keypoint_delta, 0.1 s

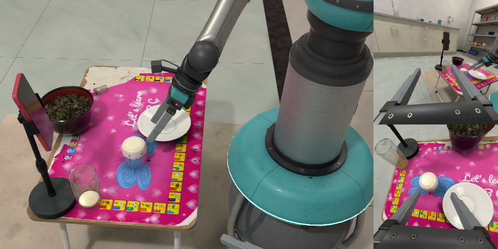R -84 729 748, -53 83 -16, 4 21 98, 80. L 42 580 295, -86 7 50, 48 -19 85, 80. Camera 1125, 0 69 72, 100 0 0

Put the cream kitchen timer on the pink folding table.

R479495482520518508498496511 L500500500
